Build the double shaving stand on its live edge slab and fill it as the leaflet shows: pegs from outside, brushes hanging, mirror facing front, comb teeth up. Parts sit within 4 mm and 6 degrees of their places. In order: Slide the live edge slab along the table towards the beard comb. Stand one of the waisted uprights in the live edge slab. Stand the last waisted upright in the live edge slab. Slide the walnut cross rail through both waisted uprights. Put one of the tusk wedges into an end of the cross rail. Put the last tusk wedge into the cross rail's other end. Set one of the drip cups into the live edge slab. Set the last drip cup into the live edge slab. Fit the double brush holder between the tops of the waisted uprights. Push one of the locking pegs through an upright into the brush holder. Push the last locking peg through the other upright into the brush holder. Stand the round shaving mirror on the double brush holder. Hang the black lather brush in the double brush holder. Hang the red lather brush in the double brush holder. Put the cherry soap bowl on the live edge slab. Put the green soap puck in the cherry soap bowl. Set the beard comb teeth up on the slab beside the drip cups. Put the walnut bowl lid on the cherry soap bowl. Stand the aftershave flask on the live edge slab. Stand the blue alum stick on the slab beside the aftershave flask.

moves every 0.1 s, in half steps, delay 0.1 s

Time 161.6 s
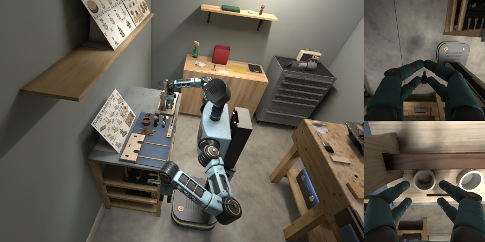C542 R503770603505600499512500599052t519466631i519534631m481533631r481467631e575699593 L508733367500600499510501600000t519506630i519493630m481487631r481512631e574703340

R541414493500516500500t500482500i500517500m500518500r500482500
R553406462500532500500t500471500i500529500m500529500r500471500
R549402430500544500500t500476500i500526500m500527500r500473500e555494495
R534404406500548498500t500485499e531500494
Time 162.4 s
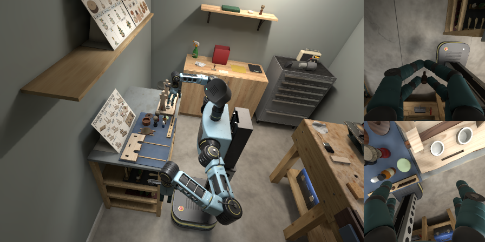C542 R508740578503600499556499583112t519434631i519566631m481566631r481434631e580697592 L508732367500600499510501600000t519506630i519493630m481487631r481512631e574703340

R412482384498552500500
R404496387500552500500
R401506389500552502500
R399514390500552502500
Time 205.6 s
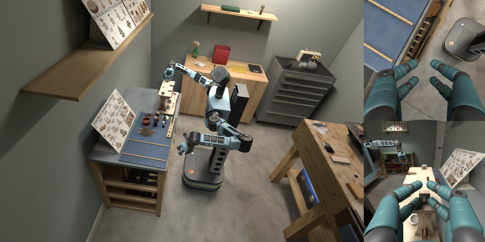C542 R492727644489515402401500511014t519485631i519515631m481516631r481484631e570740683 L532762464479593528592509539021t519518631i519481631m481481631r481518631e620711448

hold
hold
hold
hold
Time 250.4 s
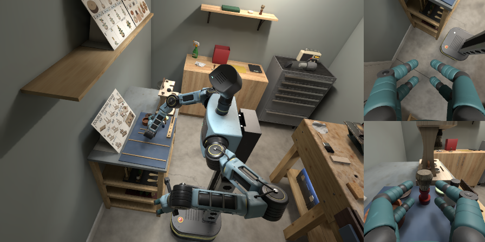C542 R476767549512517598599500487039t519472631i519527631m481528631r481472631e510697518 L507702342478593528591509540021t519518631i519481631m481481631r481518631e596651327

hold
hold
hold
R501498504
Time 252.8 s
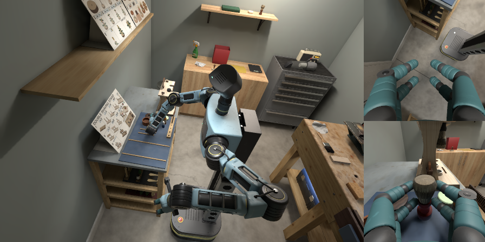C542 R478769560512518598599500487032t519477630i519525631m481520630r481481630e513698524 L507702342478593528591509540021t519518631i519481631m481481631r481518631e596651327

R502474502t500514496i500477492m500483493r500516494
R502466500
R504466501
Rt500516495i500474490m500480492r500519492
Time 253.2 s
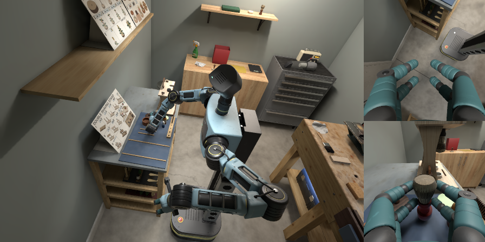C542 R478764560512518598599500488032t518477630i519525631m481520630r481481630e512693528 L507702342478593528591509540021t519518631i519481631m481481631r481518631e596651327

R502490502t500518494i500471488m500477490r500522491
Rt500520493i500468486m500474488r500524489
hold
Ri500469486m500475489
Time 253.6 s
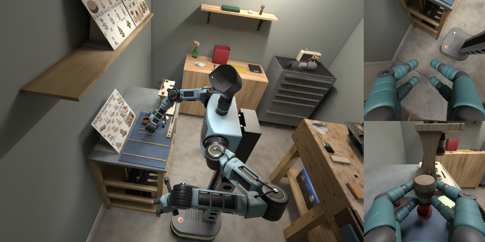C542 R478762560512518598599500487032t518477630i519525631m481520630r481481630e512692529 L507702342478593528591509540021t519518631i519481631m481481631r481518631e596651327

R504498501t500519493
R504490501e500492500 L504490502e498494498
R502478502e500478498 L504476502e498480498
R502462502e498462498 L502460502e498462500
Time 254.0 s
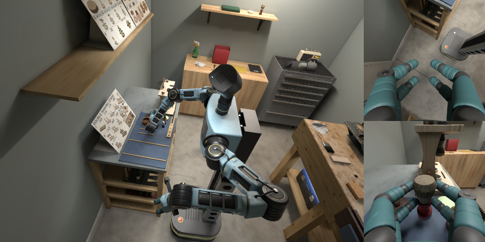C542 R478761560512518598599500487032t518477630i519524631m481520630r481481630e512692529 L507701342478593528591509540021t519518631i519481631m481481631r481518631e596651327

R502446500e498448504 L502446500e498454500
R502442500e499446506 L502442500e498454500
R502446502e499450504 L504446501e498454498
R502452502e500452500 L504450502e498454498
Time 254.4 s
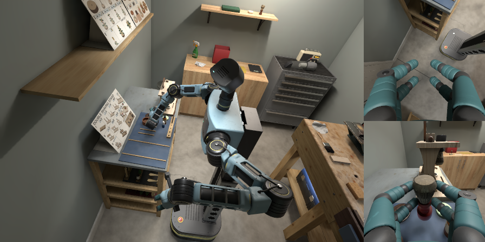C542 R478752560512518598599500488032t518477630i519524631m481520630r481481630e512684529 L507692342478593528591509540021t519518631i519481631m481481631r481518631e596644327

R502452502e500454498 L502452502e498454498
R502450500e500452498 L502450502e498452498
R504450501e500450498 L502450500e498448500
R504450501e500450500 L504450501e500448500
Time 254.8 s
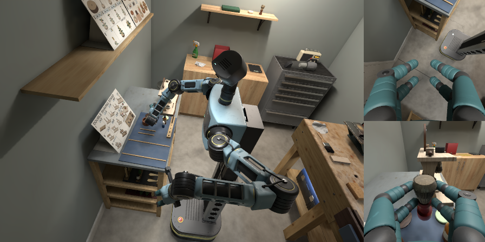C542 R478744560512518598599500487032t518477630i519524631m481520630r481481630e512675530 L507683342478593528591509540021t519518631i519481631m481481631r481518631e596636327

R502450500e500452500 L504450502e498450500
R502454502e500456498 L504454502e498452500
R502466502e501466490 L502466502e498454498
hold
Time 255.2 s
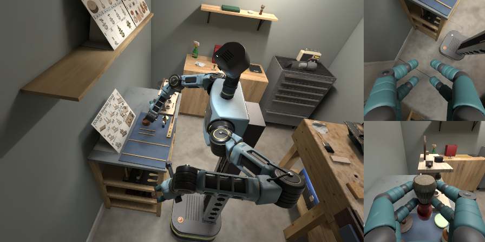C542 R478735560512518598599500487032t518477630i519524631m481520630r481481630e512666530 L507675342478593528591509540021t519518631i519481631m481481631r481518631e596627327

hold
hold
hold
hold
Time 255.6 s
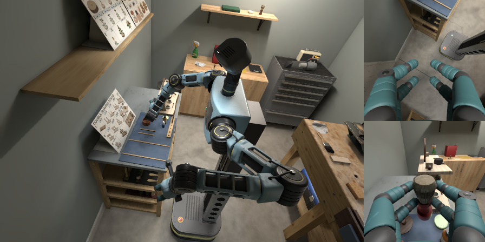C542 R478734560512518598599500487032t518477630i519524631m481520630r481481630e512664528 L507674342478593528591509540021t519518631i519481631m481481631r481518631e596623327

R512476502488498500500
R524450499474498501500
R541420497458496501500
R555400497448494499500
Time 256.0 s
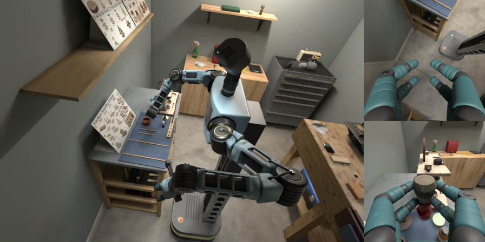C542 R480729559511527596599499489032t518477630i519524631m481520630r481481630e513658534 L507674342478593528591509540021t519518631i519481631m481481631r481518631e596623327

R565388494439494500500
R573384493436494500500
R578384492434494500500
R580386490434494500500
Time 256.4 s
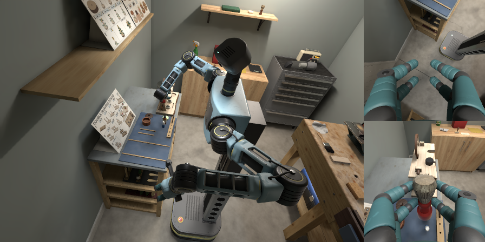C542 R491710558506561579600497495032t518477630i519524631m481520630r481481630e530638557 L507673342478593528591509540021t519518631i519481631m481481631r481518631e596623327

R582390490436494500500
R584394491436494500500 L502498500
R586398491436492500500
R590402489434492500500
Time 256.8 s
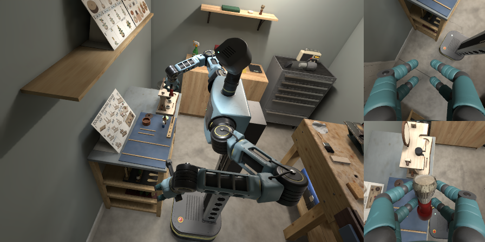C542 R505691555502587549600497501032t518477630i519524631m481520630r481481630e564637569 L507673342478593528591509540021t519518631i519481631m481481631r481518631e596623327

R590412489436492498500
R588424491442492497500e596544478
R576444492452494498500i499468485m499475489r499524489e575524477
R561462494464496497500e559510481
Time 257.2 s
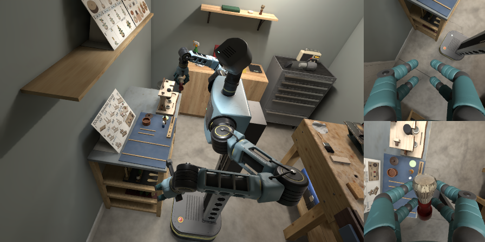C542 R520676552499599513600500507032t518477630i519524631m481520630r481481630e587648567 L507673342478593528591509540021t519518631i519481631m481481631r481518631e596623327

R537480497478498497500e536504488
R516492498
hold
hold
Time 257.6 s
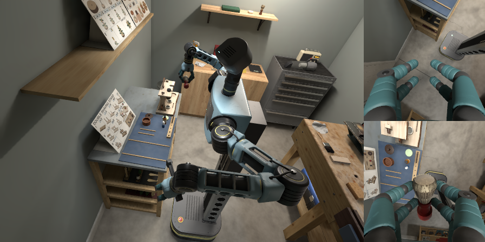C542 R527673551500600500600500509031t518477630i519524631m481520630r481481630e595650564 L508673342478593528591509540021t519518631i519481631m481481631r481518631e596623327

hold
hold
hold
hold
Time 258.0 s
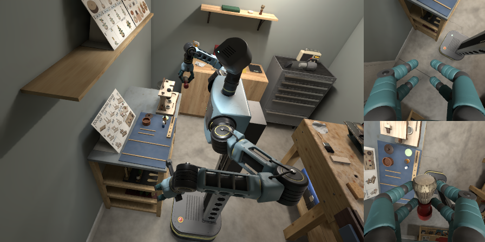C542 R526673551500600500600500508031t518477630i519524631m481520630r481481630e595650564 L507673342478593528591509540021t519518631i519481631m481481631r481518631e596623327

hold
hold
R500500498 B500497500
B500488500
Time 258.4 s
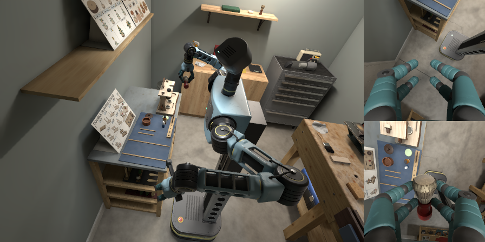C542 R527673551500600500600500508031t518477630i519524631m481520630r481481630e595650564 L507673342478593528591509540021t519518631i519481631m481481631r481518631e596623327

R502500502 B500476500
B500464500
B500455500
R502504514 B501448499
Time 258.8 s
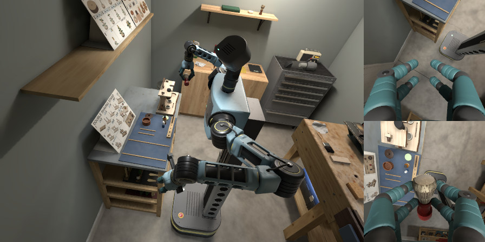C542 R528673565500600500600500508031t518477630i519524631m481520630r481481630e596650579 L509673356478593528591509540021t519518631i519481631m481481631r481518631e597623342

B501445499
B501445500
B500449500
B500455500
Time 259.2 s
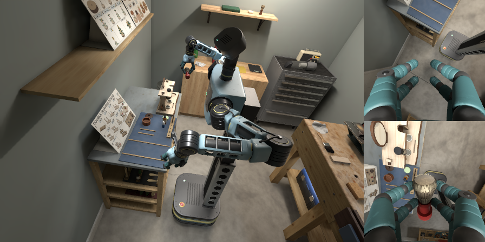C542 R530673587500600500600500508031t518477630i519524631m481520630r481481630e597650597 L510673379478594528591509540021t519518631i519481631m481481631r481518631e598623360

B500464500
B500475500
B500488499
hold
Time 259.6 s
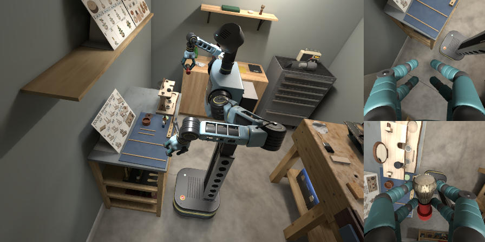C542 R531674602500600499600500508031t518477630i519524631m481520630r481481630e599649613 L512673393478594528591510540021t519518631i519481631m481481631r481518631e600623376

Ri499468485m499475489r499524489
Ri499468485m499475489r499524489
Ri499468485m499475489r499524489
Ri499468485m499475489r499524489
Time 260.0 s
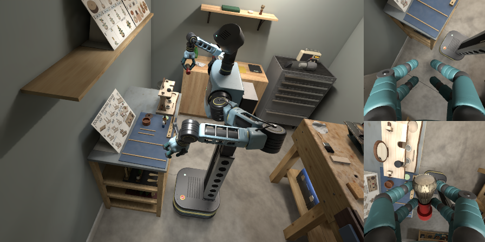C542 R531673599500600500600500508031t518477630i519524631m481520630r481481630e599649614 L511674391478593529591509540021t519518631i519481631m481481631r481518631e599623376

Ri499468485m499475489r499524489
Ri499468485m499475489r499524489
Ri499468485m499475489r499524489
Ri499468485m499475489r499524489
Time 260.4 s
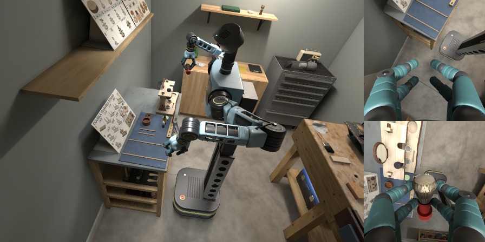C542 R531673601500600500600500508031t518477630i519524631m481520630r481481630e599650614 L511673392478593528591509540021t519518631i519481631m481481631r481518631e599623376

Ri499468485m499475489r499524489
Ri499468484m499475489r499524489
Ri499468484m499475489r499524489
R502506502i499468485m499475489r499524489 L502504502
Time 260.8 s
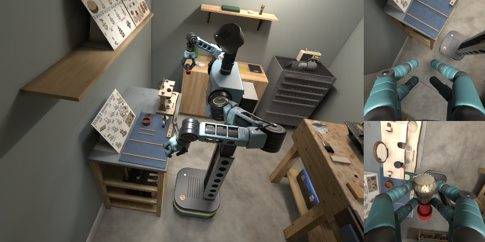C542 R531673600500600500600500508031t518476630i519524631m481520630r481481630e599650614 L511673392478593528591509540021t519518631i519481631m481481631r481518631e599623376

R500516500t501520493i499468485m499475489r499525489e500516500 L500516500e500518500
R500532498i499468485m499475489r499525489e498534500 L500534498e500534500
R500548498i499468485m498475489r499525489e500548500 L500550498e500546500
R500558500i499468485m498475489r498525489e504550499 L500558500e500550500
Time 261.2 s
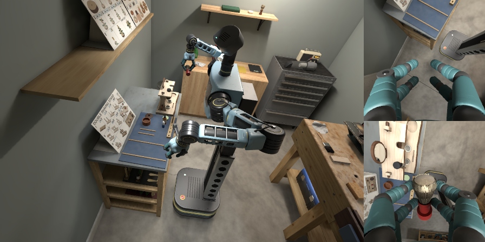C542 R531677600500600500600500508031t519477630i519524631m481520630r481481630e599652614 L511677392478593528591509540021t519518631i519481631m481481631r481518631e599625376

R502560500i499468485m498475489r499525489e504552499 L500558500e500550500
R502556500i499468485m498475489r499525489e502552498 L502556500e500552500
R502548500i499468485m499475489r499525489e500550500 L502550500e500550500
R500546500i499468485m499475489r499525489e500548500 L502548500e500550500
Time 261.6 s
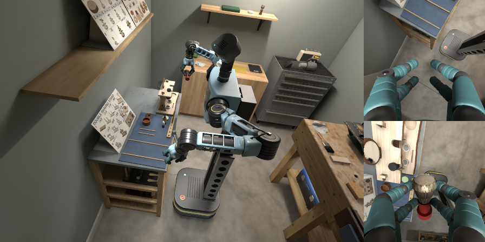C542 R531688600500600500600500508031t519476630i519524631m481520630r481481630e600661613 L511688392478593528591509540021t519518631i519481631m481481631r481518631e599634376

R500546500i499468485m499475489r499525489e500546500 L500546500e500548500
R500546500i499468485m499476489r499525489e498548500 L500546500e500548500
R500546500i499468485m499476490r499525489e500548500 L500546500e500546500
R500542500i499468485m499476490r499525489e498546500 L500544500e500546500
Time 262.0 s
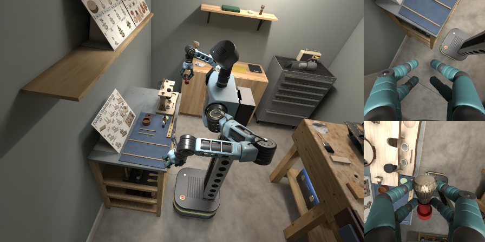C542 R531697600500600500600500508031t519477630i519524631m481520630r481481630e600672613 L511697392478593528591509540021t519518631i519481631m481481631r481518631e599645376

R502534500i499468485m499476490r499525489e496544501 L500534500e500544500
R502520500i499468485m499476490r499525489e494532503 L502520500e500534500
Ri499468485m499476490r499525489
Ri499468485m499476490r499525489
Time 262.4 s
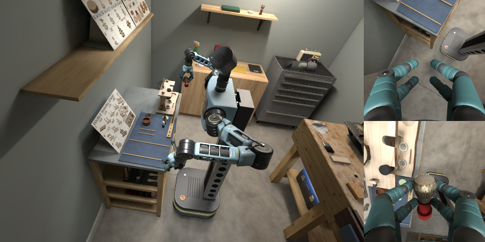C542 R531702601500600500600500508031t519477630i519524631m481520630r481481630e599678613 L511702392478593528591509540021t519518631i519481631m481481631r481518631e599651376

Ri499468485m499476490r499525489
R500500498i499468485m499476490r499525489
Ri499468485m499476490r499525489
R502500500498500500500i499468485m499476490r499525489
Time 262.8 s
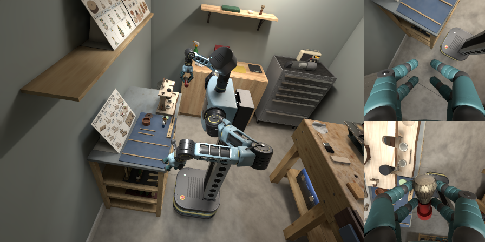C542 R531702600500600500600500508031t519477630i519524631m481520630r481481630e599678614 L511702392478593528591509540021t519518631i519481631m481481631r481518631e600651376

R508508501488506496500i499468485m499476490r499525489
R518516504475514493500i499468485m499476490r499525489e525494491
R524526505459524491500i499468485m499476490r499525489e542486485
R528534506447532491500i499468485m499476490r499525489e551476480
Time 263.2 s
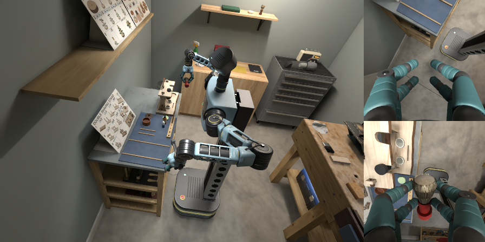C542 R533704600503599490600498503031t519477630i519524631m481520630r481481630e601678613 L511702392478593528591509540021t519518631i519481631m481481631r481518631e600651376

R524536505440540496500i499468485m499476490r499525489e558472475
R520534505439544504500i499468485m499476490r499525489e554484471
R515530506440548508500i499468485m499476490r499525489
R515528508444550513500i499468485m499476490r499525489
